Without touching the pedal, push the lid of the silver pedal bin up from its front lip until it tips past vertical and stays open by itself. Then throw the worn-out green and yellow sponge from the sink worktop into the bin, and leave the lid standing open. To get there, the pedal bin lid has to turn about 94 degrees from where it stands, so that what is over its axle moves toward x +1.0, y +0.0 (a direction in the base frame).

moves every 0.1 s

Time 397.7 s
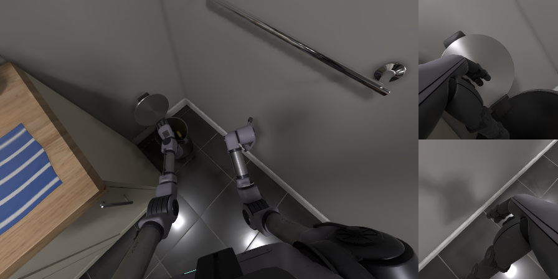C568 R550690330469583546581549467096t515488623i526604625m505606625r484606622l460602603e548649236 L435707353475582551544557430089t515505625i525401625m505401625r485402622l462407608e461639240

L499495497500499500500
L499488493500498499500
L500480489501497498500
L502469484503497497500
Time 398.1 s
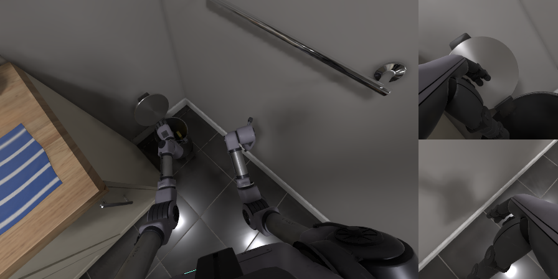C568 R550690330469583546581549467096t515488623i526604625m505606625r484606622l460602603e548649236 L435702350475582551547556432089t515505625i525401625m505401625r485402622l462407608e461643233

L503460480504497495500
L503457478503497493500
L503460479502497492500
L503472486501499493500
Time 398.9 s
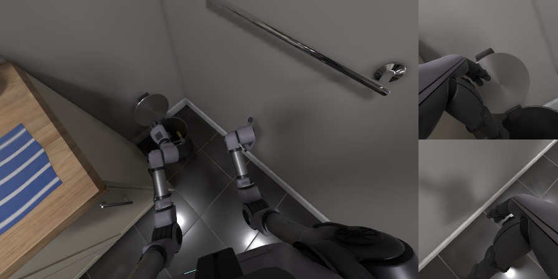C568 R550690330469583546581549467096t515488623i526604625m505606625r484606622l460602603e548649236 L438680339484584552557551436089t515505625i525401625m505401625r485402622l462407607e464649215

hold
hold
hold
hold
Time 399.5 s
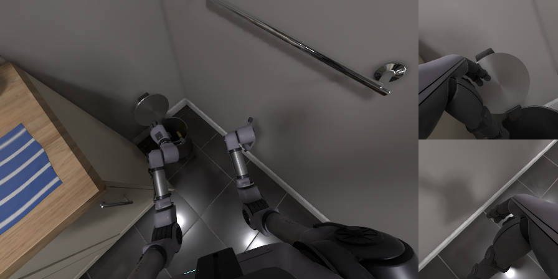C568 R550691330469583546581549467096t515488623i526604625m505606625r484606622l460602603e548649236 L438680339483584552557551436089t515505625i525401625m505401625r485402622l462406607e464649215

done
